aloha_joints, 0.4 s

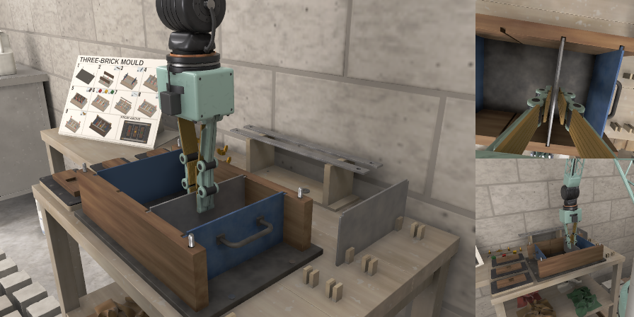R joints 6 32 125 -1 22 0, 630 -68 104, 0 0 -100, -10 -100 0, 16. Torso joints 159. Base. Camera 163 -610 448, 68 65 -35, 69 -73 -2
[0.110, 0.566, 2.189, -0.012, 0.390, -0.001, 0.09, 0.159, 0.000, 0.000, 0.000]

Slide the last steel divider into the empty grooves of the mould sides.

[0.111, 0.525, 2.175, -0.011, 0.444, -0.005, 0.09, 0.159, 0.000, 0.000, 0.000]
